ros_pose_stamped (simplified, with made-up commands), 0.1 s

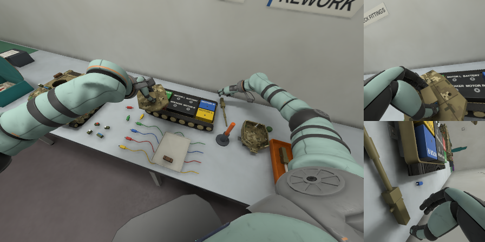R 601 -526 837, 47 -22 -86, 43 90 0, 34, tips 12 16 105, 18 63 106, 4 63 106. L 522 -77 1012, 3 -46 -89, -99 9 -8, 32, tips 14 -17 104, 17 -62 105, 3 -62 105. Base. Head -22 43. Camera 158 -33 1321, 55 -27 -79, -37 -93 6
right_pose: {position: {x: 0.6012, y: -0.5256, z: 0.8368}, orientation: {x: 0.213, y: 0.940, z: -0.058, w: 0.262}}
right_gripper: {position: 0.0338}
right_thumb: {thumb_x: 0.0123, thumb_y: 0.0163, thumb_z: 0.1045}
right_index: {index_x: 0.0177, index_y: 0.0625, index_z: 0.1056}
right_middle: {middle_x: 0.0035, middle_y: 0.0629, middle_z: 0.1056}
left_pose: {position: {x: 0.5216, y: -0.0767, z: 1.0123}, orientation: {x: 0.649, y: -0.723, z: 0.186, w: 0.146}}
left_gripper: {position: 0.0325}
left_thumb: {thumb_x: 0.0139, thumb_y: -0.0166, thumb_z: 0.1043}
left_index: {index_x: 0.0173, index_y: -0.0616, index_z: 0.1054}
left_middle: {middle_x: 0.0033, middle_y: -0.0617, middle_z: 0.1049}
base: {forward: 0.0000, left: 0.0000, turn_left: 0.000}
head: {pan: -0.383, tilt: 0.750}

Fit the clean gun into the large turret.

right_pose: {position: {x: 0.6010, y: -0.5251, z: 0.8306}, orientation: {x: 0.213, y: 0.940, z: -0.058, w: 0.262}}
right_gripper: {position: 0.0341}
right_thumb: {thumb_x: 0.0125, thumb_y: 0.0160, thumb_z: 0.1045}
right_index: {index_x: 0.0177, index_y: 0.0626, index_z: 0.1056}
right_middle: {middle_x: 0.0036, middle_y: 0.0630, middle_z: 0.1056}
left_pose: {position: {x: 0.5216, y: -0.0764, z: 1.0127}, orientation: {x: 0.649, y: -0.723, z: 0.187, w: 0.146}}
left_gripper: {position: 0.0176}
left_thumb: {thumb_x: 0.0153, thumb_y: -0.0396, thumb_z: 0.0981}
left_index: {index_x: 0.0174, index_y: -0.0470, index_z: 0.1022}
left_middle: {middle_x: 0.0035, middle_y: -0.0542, middle_z: 0.1027}
